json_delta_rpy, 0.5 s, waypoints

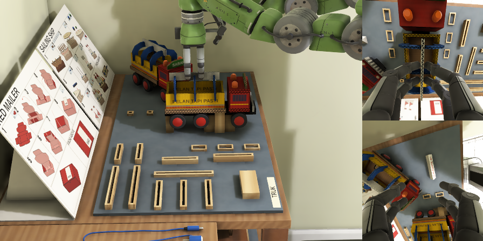R 475 -281 199, 9 0 -100, -97 21 -8, 70, tips 19 -43 147, 18 43 147, -18 43 146, -18 -42 147. L 507 -24 180, -1 6 -100, 0 100 6, 6, tips 19 10 146, 18 -12 146, -18 -12 146, -18 10 146. Base. Camera 513 1531 833, 2 -89 -46, -100 -1 -3

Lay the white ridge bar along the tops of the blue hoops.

{"right": {"position": {"x": -0.3, "y": 0.9, "z": 0.4}, "rotation": {"roll": 0.2, "pitch": 0.0, "yaw": -0.5}, "thumb": {"thumb_x": 0.0, "thumb_y": -0.2, "thumb_z": 0.0}, "index": {"index_x": 0.0, "index_y": 0.4, "index_z": 0.1}, "middle": {"middle_x": 0.0, "middle_y": -0.1, "middle_z": 0.0}, "ring": {"ring_x": 0.0, "ring_y": -0.3, "ring_z": 0.0}}, "left": {"position": {"x": 0.6, "y": 0.1, "z": 8.4}, "rotation": {"roll": -0.1, "pitch": -0.8, "yaw": 0.0}, "grip": 0.14, "thumb": {"thumb_x": 0.0, "thumb_y": 6.6, "thumb_z": 0.5}, "index": {"index_x": 0.0, "index_y": -4.9, "index_z": 1.0}, "middle": {"middle_x": 0.0, "middle_y": -4.7, "middle_z": 1.0}, "ring": {"ring_x": 0.0, "ring_y": 8.3, "ring_z": 0.0}}, "base": {"forward": -0.1, "left": 0.0, "turn_left": 0.0}}
